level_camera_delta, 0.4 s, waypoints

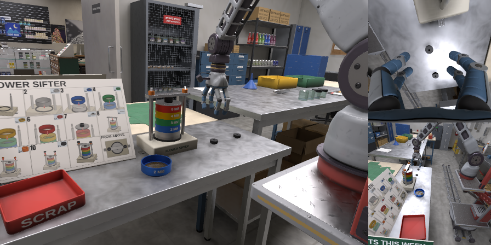R 136 225 949, 0 100 1, -42 -1 91, 78, tips 19 -47 147, 18 47 146, -18 47 147, -18 -47 146. Base. Camera 382, 2 29 96, 100 -6 0

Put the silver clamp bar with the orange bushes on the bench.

R462399486499493499502t500499500i500501500m500501500r500499500 B500500500
